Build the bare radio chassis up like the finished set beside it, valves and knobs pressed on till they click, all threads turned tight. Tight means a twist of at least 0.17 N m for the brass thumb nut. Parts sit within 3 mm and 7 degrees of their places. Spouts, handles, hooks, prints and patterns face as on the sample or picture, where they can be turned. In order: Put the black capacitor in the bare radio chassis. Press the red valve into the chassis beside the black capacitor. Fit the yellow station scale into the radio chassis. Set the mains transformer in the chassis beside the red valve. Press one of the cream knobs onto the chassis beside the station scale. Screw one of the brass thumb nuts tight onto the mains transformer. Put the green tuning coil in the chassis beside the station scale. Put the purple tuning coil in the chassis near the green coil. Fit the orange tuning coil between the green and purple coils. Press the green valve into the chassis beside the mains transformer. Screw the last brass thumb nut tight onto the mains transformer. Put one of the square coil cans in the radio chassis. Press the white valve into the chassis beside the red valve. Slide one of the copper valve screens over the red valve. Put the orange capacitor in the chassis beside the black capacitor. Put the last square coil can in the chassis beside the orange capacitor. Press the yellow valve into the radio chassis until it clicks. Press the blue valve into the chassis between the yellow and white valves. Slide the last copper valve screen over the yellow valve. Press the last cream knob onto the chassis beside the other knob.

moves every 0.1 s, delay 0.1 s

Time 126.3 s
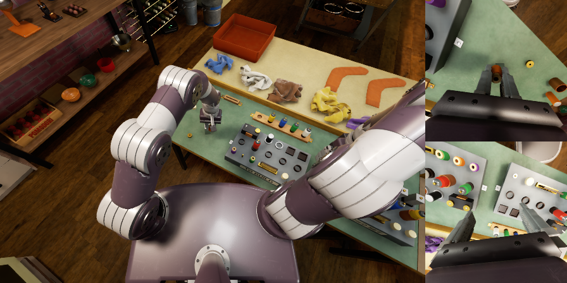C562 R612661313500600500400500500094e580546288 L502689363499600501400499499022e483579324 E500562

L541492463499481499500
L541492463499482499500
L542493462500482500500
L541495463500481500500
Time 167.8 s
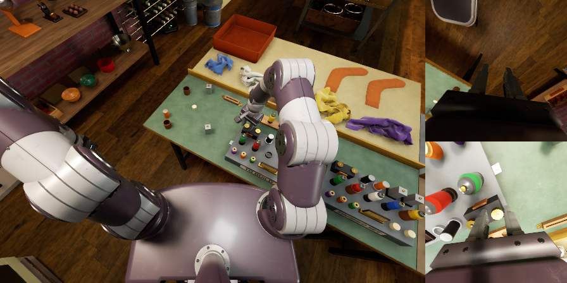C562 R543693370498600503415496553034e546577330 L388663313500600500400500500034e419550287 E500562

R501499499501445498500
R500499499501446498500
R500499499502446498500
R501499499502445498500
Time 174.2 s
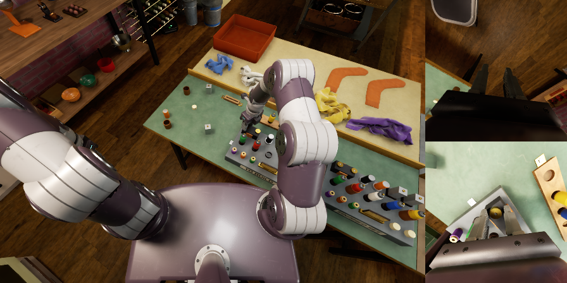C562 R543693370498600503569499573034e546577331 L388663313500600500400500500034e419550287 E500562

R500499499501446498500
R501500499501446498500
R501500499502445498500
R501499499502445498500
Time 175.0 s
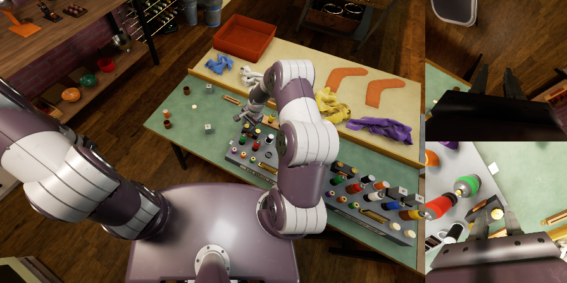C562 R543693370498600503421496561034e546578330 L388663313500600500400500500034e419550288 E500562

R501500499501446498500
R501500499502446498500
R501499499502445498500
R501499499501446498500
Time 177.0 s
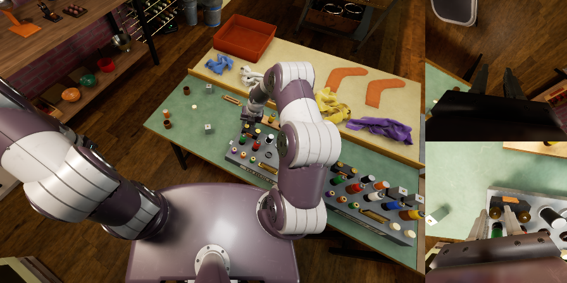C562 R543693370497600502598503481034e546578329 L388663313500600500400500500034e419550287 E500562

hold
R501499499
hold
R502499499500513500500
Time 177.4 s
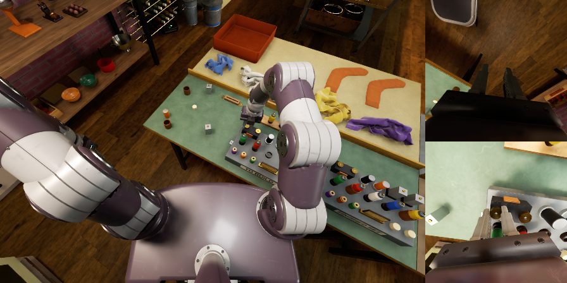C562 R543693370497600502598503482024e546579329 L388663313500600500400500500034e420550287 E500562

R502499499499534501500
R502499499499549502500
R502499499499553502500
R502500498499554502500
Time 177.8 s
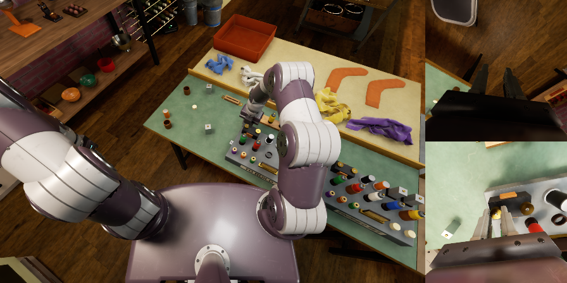C562 R543693370497600503576504435023e546578329 L388663313500600500400500500034e420550287 E500562

R503500498499556502500
R502500498498556503500
R502500497498556503500
R502500497498556502500
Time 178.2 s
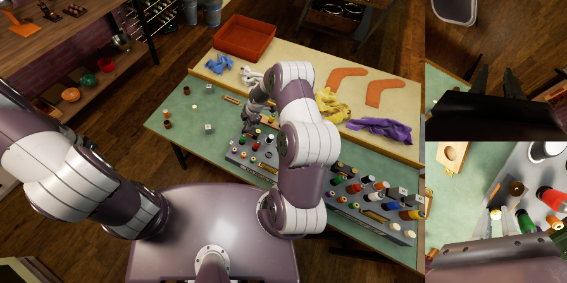C562 R543693370497600503506503400024e546578330 L388663313500600500400500500034e419550287 E500562

R501500497498556502500
R500499498499555502500
R500499498499556502500
R501499499498556503500
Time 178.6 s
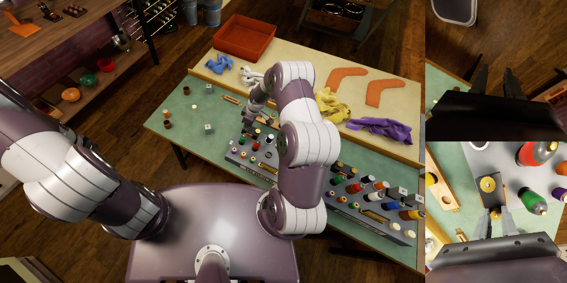C562 R543693370497600503431501427024e546578330 L388663313500600500400500500034e419550287 E500562

R501499499498554503500
R501499500499553502500
R501499500499555502500
R502500500499555502500
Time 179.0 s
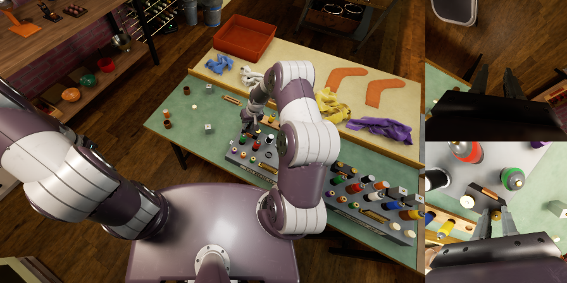C562 R543693370497600503400497500024e546578330 L388663313500600500400500500034e420550288 E500562

R502500500499554502500
R503500499499554503500
R503500499499556503500
R502500498498555503500
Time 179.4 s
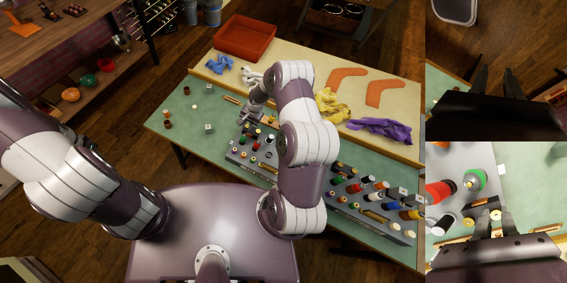C562 R543693370497600503431496572024e546578330 L388663313500600500400500500034e420550287 E500562

R502500497498554502500
R502500497499543502500
R501500497500522501500
hold
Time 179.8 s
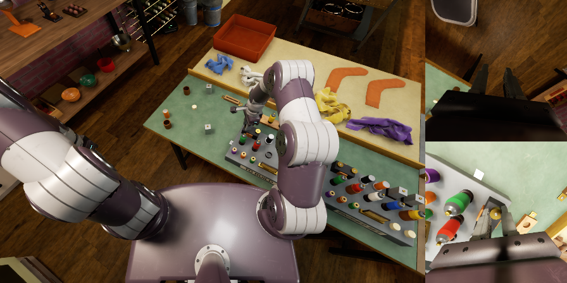C562 R543693370498600503490497599024e546578330 L388663313500600500400500500034e419550287 E500562

hold
R501500497499520501500
R501500497499539502500
R501500497499545502500
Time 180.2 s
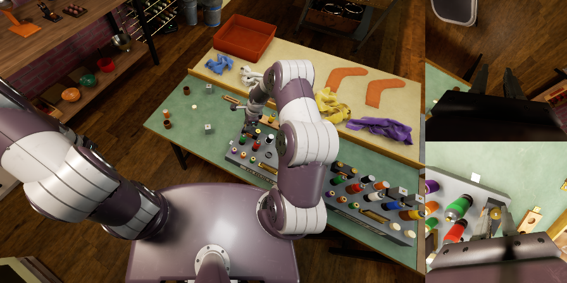C562 R543693370498600503513497599024e546578330 L388663313500600500400500500034e419550287 E500562

R501500498499545502500
R501500498499547502500
R501499498499548502500
R501499499499547502500
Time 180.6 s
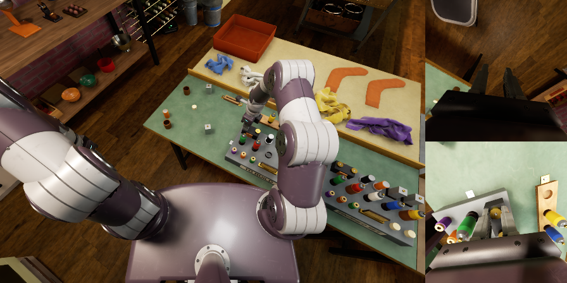C562 R543693370497600503572500569024e546578330 L388663313500600500400500500034e419550287 E500562

R500499499499543502500
R501499500499526501500
hold
R501499500500504500500
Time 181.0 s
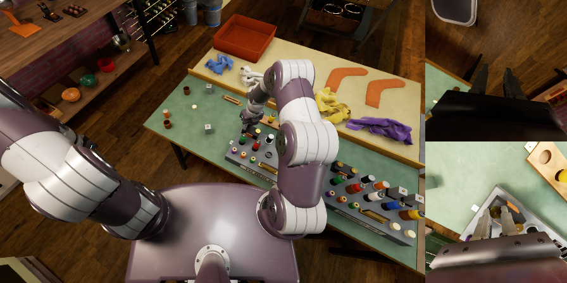C562 R543693370497600502596502528023e546578331 L388663313500600500400500500034e419550288 E500562

hold
hold
R501499500500501500511
hold
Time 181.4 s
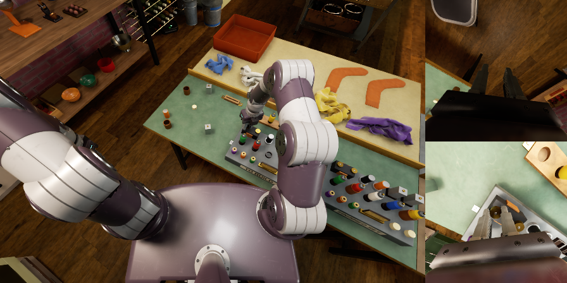C562 R543693370498600502596502527026e546578331 L388663313500600500400500500034e419550288 E500562

hold
hold
R501499499501497500500
R501499499501480500500
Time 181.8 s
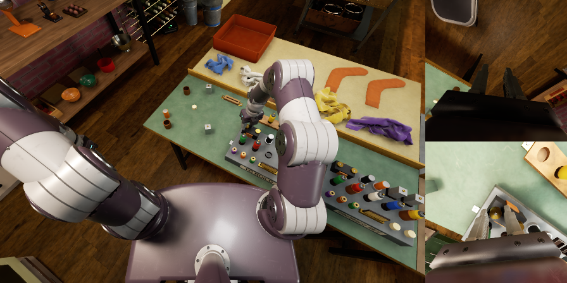C562 R543693370498600502596501527034e546578330 L388663313500600500400500500034e419550287 E500562

R501500499501462499500
R501500499501454498500
R500499499501452498500
R500499499501452499500
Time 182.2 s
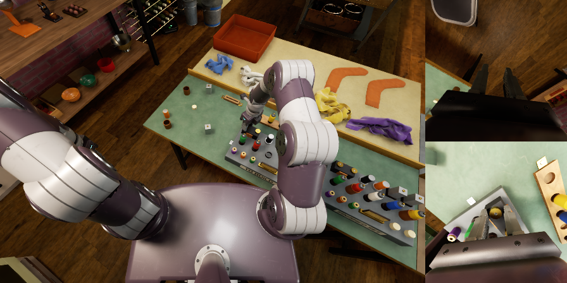C562 R543694370498600503567500574034e546578330 L388663313500600500400500500034e419550287 E500562

R501499499502452499500
R501499499502452498500
R501500498501452498500
R501500499501452498500
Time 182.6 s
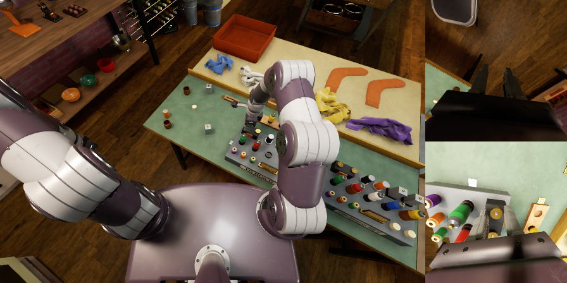C562 R543693370498600503500497600034e546578330 L388663313500600500400500500034e419550288 E500562

R501499499501452498500
R500499499501452498500
R500499499501452499500
R501499499502452499500
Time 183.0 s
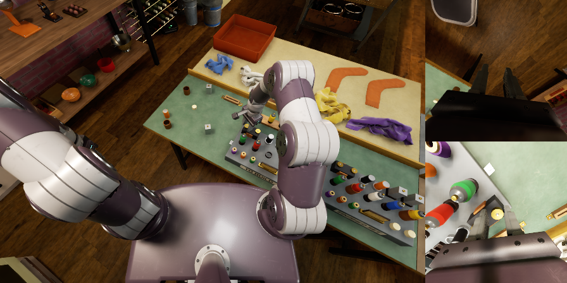C562 R543694370498600503433496574034e546578330 L388663313500600500400500500034e419550287 E500562

R501499500502456498500
R501499499501473499500
R500499499500490500500
hold
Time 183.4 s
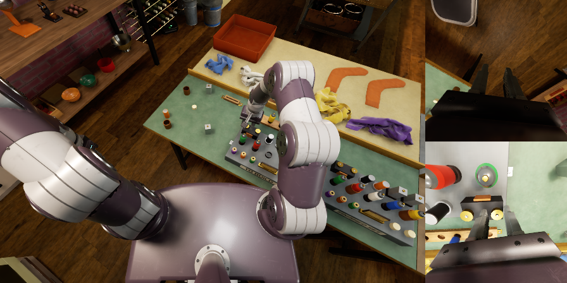C562 R543693370497600503405496531034e546578330 L388663313500600500400500500034e419550288 E500562

R501500499500500500466
hold
R501499499500501500500
hold
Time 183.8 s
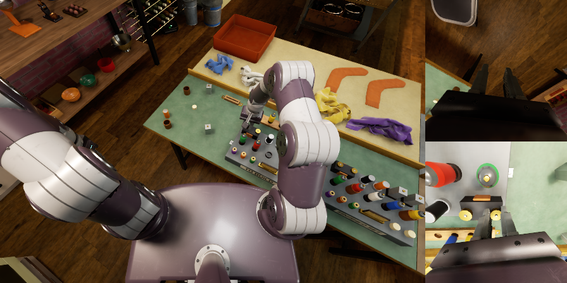C562 R543694370497600503405496530022e546578330 L388663313500600500400500500034e420550287 E500562

R502499499500504500500
R502499499499524501500
R502499499499545502500
R502499499499555503500
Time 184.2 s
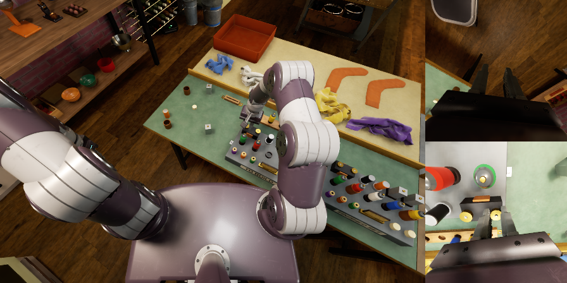C562 R543693370498600503414497550024e546578330 L388663313500600500400500500034e420550287 E500562

R502499498499558503500
R502500498498558503500
R502500497498553502500
R502500497499534501500
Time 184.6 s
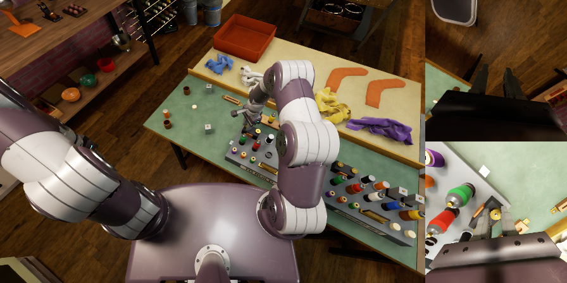C562 R543693370497600503478497598024e546578330 L388663313500600500400500500034e419550287 E500562

R501500497500514501500
hold
hold
R501500497500519501500
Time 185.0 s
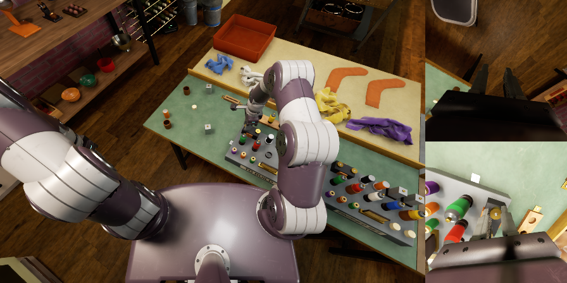C562 R543693370497600503498497600024e546578330 L388663313500600500400500500034e419550287 E500562

R501500497499537501500
R501500497499544502500
R501500498499544502500
R501500498499546502500
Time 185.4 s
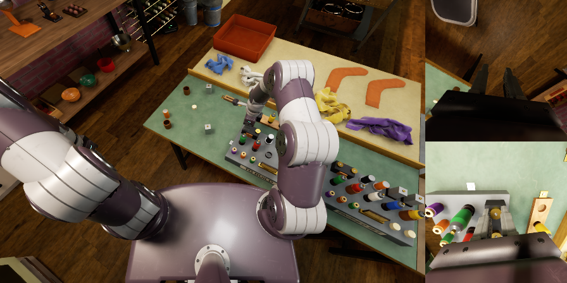C562 R543693370497600503546498589024e546578330 L388663313500600500400500500034e419550287 E500562

R501499498499546502500
R500499499499545502500
R500499500499541502500
R501499500499525501500
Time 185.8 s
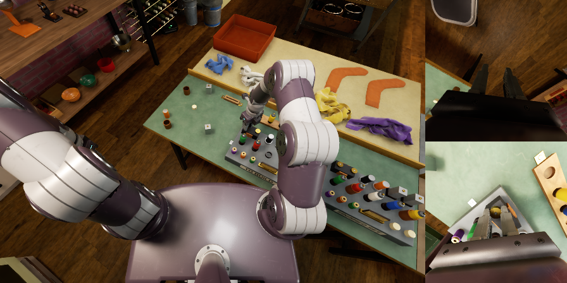C562 R543694370497600503591501541023e546578331 L388663313500600500400500500034e419550288 E500562

hold
hold
hold
R501499500500502500512
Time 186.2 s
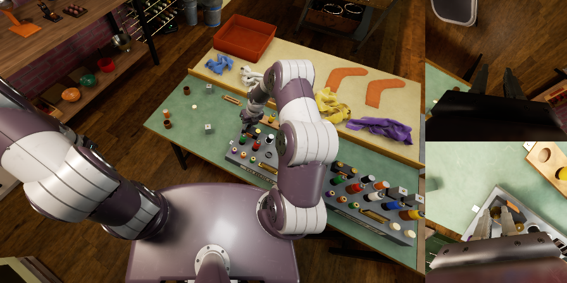C562 R543694370497600502596502528023e546578331 L388663313500600500400500500034e419550288 E500562

hold
R501500499
hold
hold
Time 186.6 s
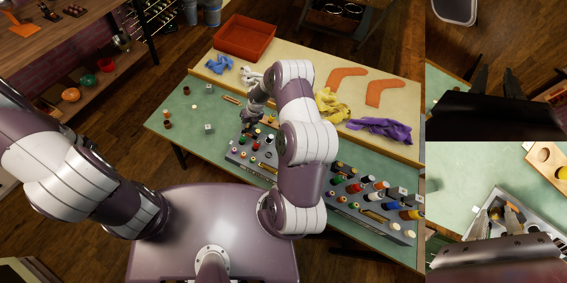C562 R543694370497600502596502526035e546578331 L388663313500600500400500500034e419550287 E500562

hold
hold
R501499499
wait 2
R500489499
R499480499500499500500
R497479499500497500500
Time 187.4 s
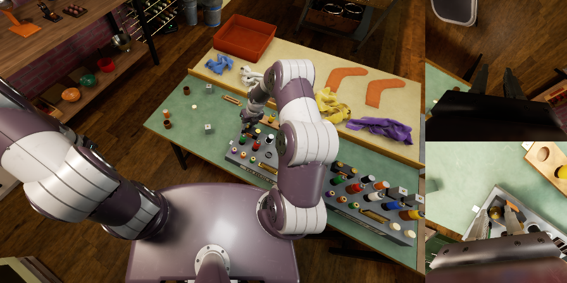C562 R543691370497600503596502526035e546575329 L388663313500600500400500500034e419550287 E500562

R494483499500495500515
R489489501500491500500
R486497501500488499500
R482501501500485499500
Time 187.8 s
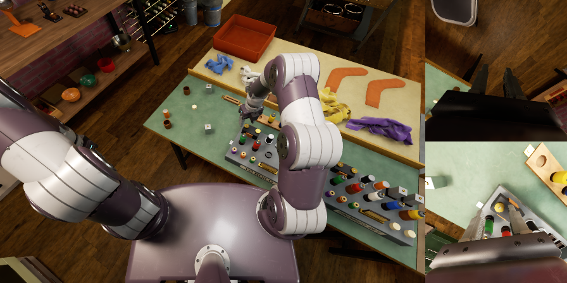C562 R539685371498600502593501536050e543572328 L388663313500600500400500500034e419550288 E500562

R479502502500483500500
R479503502500483500500
R479504502500483500500
R478505501500482500500
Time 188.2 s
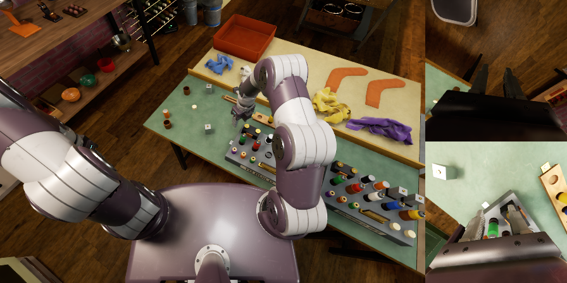C562 R530686372498600502581500559050e537574329 L388663313500600500400500500034e419550287 E500562

R478505501501482500500
R478505502501483500500
R478505502500483499500
R479505502500482499500
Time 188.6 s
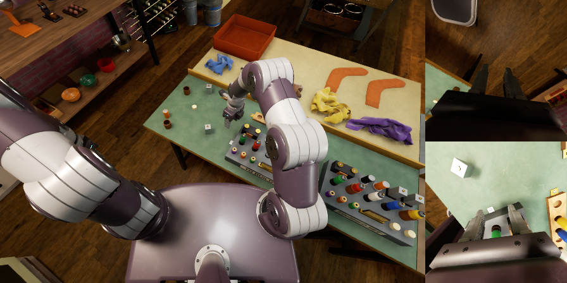C562 R520689373499600501562500578050e531578329 L388663313500600500400500500034e419550288 E500562

R479505501500482500500
R479505501500483500500
R479505502500483500500
R479505502500482500500
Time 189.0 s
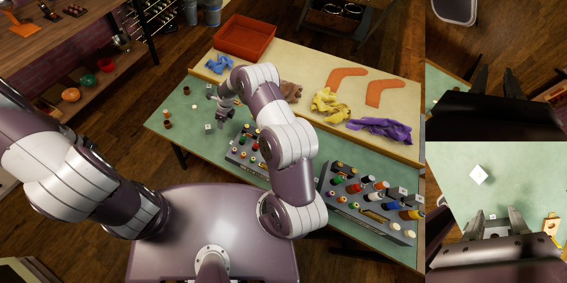C562 R511691374500600501539500592050e525582330 L388663313500600500400500500034e419550287 E500562

R478505502500482500500
R478505501500483500500
R479505501500483500500
R482504502500484500500
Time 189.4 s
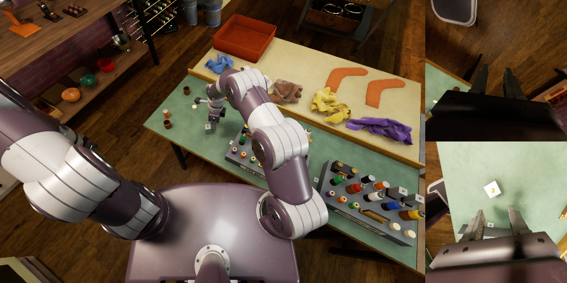C562 R501694375500600500513500599050e519587330 L388663313500600500400500500034e420550287 E500562

R485504501500487501500
R488502500501491501500
R493501500501494500500
R497500500500496500500
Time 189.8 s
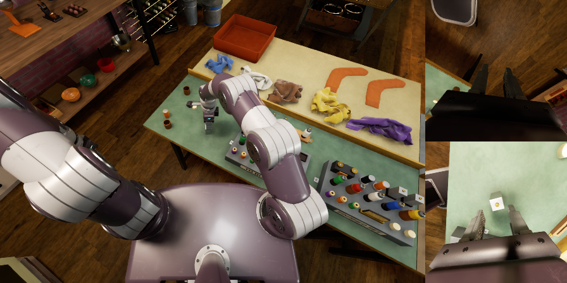C562 R494696376500600500495500600050e516591330 L388663313500600500400500500034e420550287 E500562

hold
hold
hold
R501506499501499500500
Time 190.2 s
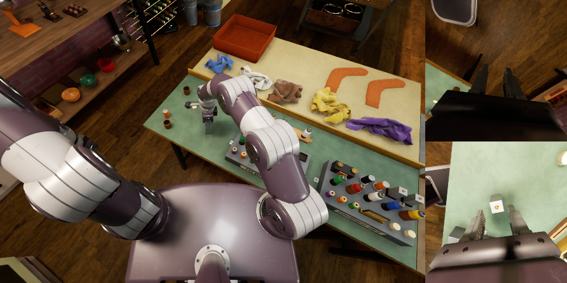C562 R494696376500600500492500600050e516591330 L388663313500600500400500500034e420550287 E500562

R500514500501498500500
R500520500
R501522500
R501518499
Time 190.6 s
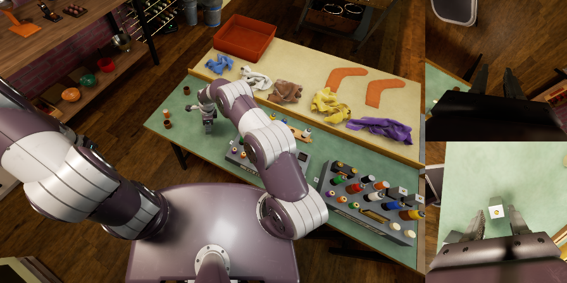C562 R494704376500600500490500600050e515598331 L388663313500600500400500500034e420550287 E500562

R501512499
R501505499
hold
hold
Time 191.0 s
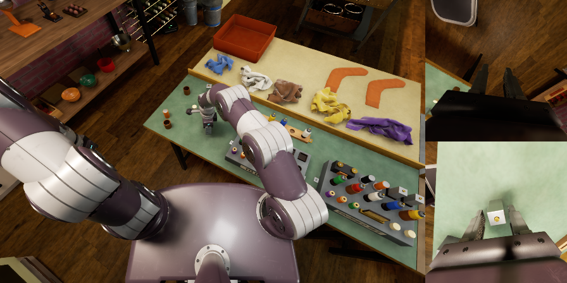C562 R494708376500600501490500600050e515601332 L388663313500600500400500500034e420550287 E500562

R501499499500500500460
R501499499500500500460
R500499499500500500460
R500499499500500500490
R501499499500500501490
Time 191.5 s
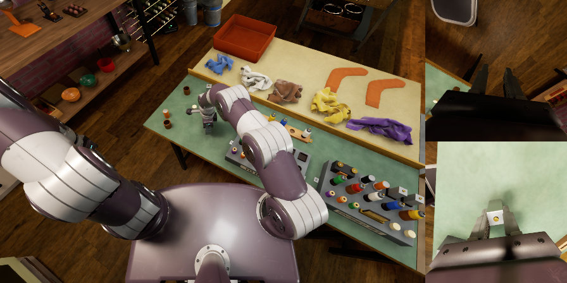C562 R493708376500600500490500600030e515601332 L388663313500600500400500500034e420550287 E500562

R501499499500500501490
hold
hold
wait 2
R502489499500499500500
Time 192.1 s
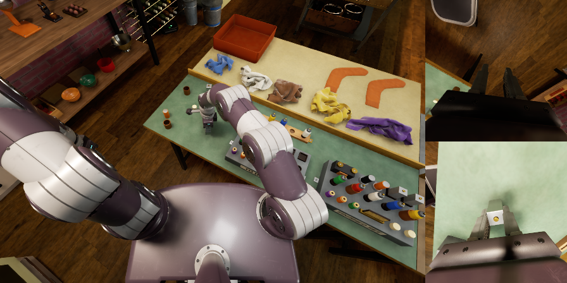C562 R493708376500600500490500600030e515601332 L388663313500600500400500500034e420550287 E500562

R505478498
R514471494500497500500
R523469491500495500500
R531468488500493499500
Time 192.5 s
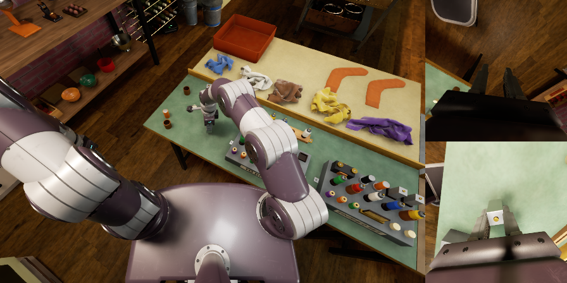C562 R497698375499600501487499599030e519589330 L388663313500600500400500500034e420550287 E500562

R538468485500491499500
R541469484499491499500
R542469484499491499500
R542469484499491499500
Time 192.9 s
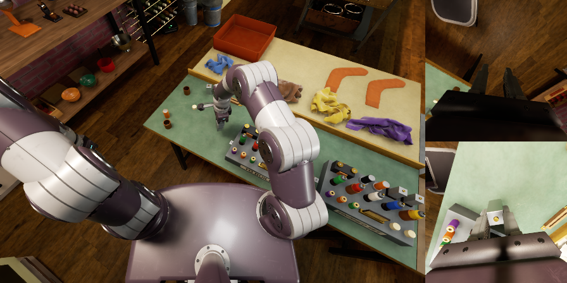C562 R513685369499600501474499597030e529572325 L388663313500600500400500500034e419550288 E500562

R541470484499491499500
R539472484499491499500
R537474485499491500500
R532481488500493500500
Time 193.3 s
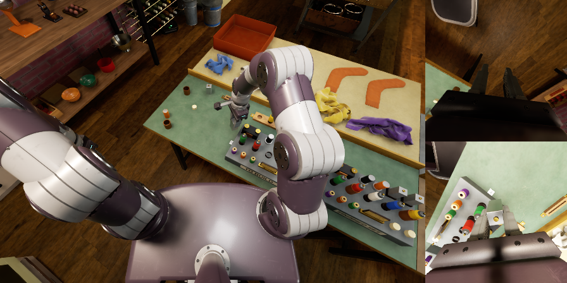C562 R530672363499600501461499592030e539560318 L388663313500600500400500500034e419550288 E500562

R529488489500494499500
R533494488499493499500
R539498486499491499500
R545502483500489499500
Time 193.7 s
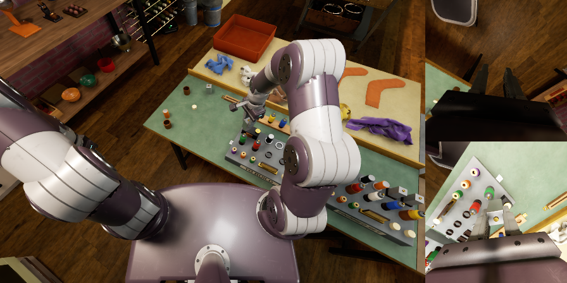C562 R543668358499600500451500587030e547556314 L388663313500600500400500500034e419550288 E500562

R549505481500489499500
R550509480500489499500
R549513480500489499500
R548515481500489499500
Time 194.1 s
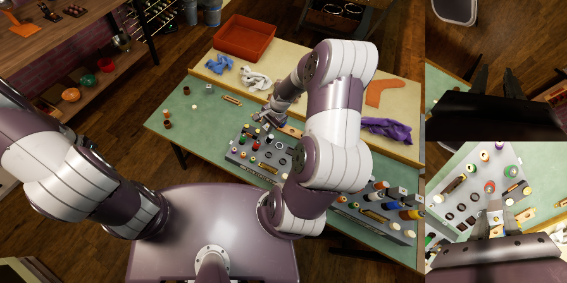C562 R564671350499600500437499578030e559556312 L388663313500600500400500500034e419550288 E500562

R548516481500489499500
R548515482500489499500
R549515481500489499500
R548516480500489499500
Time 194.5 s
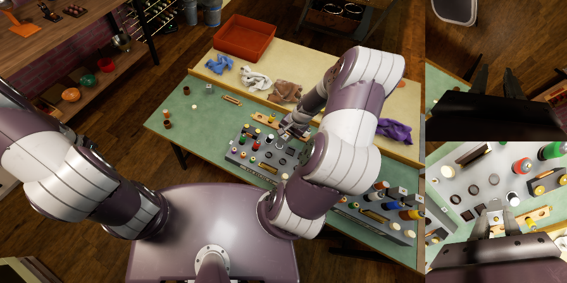C562 R584678342498600500425499566030e572561311 L388663313500600500400500500034e419550288 E500562

R547516481500489498500
R543514483500491498500
R537512485499492499500
R527508489499494499500
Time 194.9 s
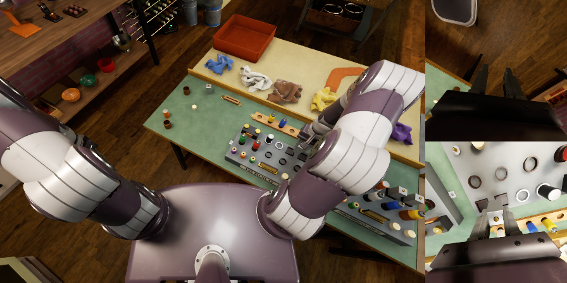C562 R603685335499600500416499555030e585567309 L388663313500600500400500500034e419550288 E500562

R518505493500496499500
R509503496
hold
R500499499
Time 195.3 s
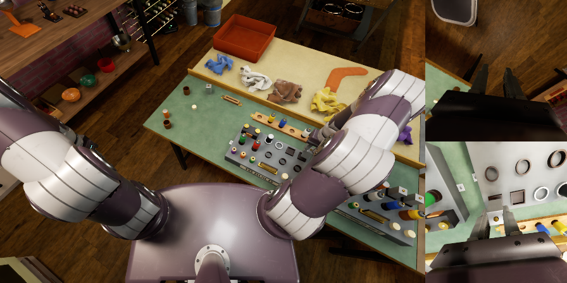C562 R609687333499600500414499550030e588569308 L388663313500600500400500500034e419550288 E500562

hold
hold
hold
R499499499
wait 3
